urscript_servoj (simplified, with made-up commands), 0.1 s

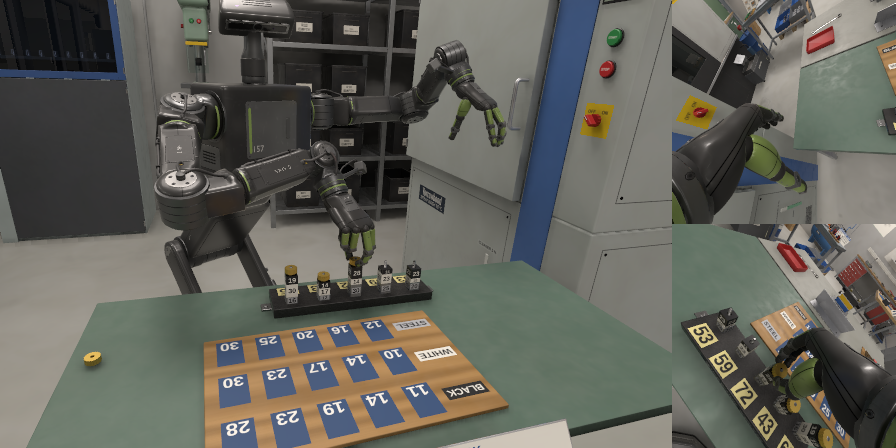R joints 67 29 -77 116 34 -97 83, 467 -61 111, 1 1 -100, 100 -9 1, 19, tips 14 29 124, 24 63 125, 7 64 125, -10 43 56, -22 42 51. L joints 93 64 -62 103 76 -90 35, 501 330 336, 0 0 -100, -100 0 0, 96, tips 15 12 123, 21 -106 124, 4 -106 125, -13 -107 122, -28 -104 102. Torso joints 351. Base. Camera 994 -674 480, -65 68 -34, 71 70 3
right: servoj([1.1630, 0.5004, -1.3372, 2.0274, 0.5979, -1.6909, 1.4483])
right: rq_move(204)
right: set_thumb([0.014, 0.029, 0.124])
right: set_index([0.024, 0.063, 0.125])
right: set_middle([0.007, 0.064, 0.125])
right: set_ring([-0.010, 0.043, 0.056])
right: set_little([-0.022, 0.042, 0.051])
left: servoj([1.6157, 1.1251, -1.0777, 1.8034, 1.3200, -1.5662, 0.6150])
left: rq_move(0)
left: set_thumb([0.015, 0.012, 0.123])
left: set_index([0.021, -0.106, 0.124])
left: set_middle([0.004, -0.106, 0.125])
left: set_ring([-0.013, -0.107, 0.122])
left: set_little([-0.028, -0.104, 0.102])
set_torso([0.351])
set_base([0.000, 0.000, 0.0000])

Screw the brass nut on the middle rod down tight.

right: servoj([1.1572, 0.4706, -1.3314, 2.0091, 0.5854, -1.7541, 1.5050])
right: rq_move(193)
right: set_thumb([0.015, 0.026, 0.124])
right: set_index([0.024, 0.067, 0.125])
right: set_middle([0.007, 0.067, 0.125])
right: set_little([-0.021, 0.042, 0.051])
left: servoj([1.6167, 1.1243, -1.0776, 1.8049, 1.3199, -1.5674, 0.6170])
set_base([0.000, 0.000, -0.0002])
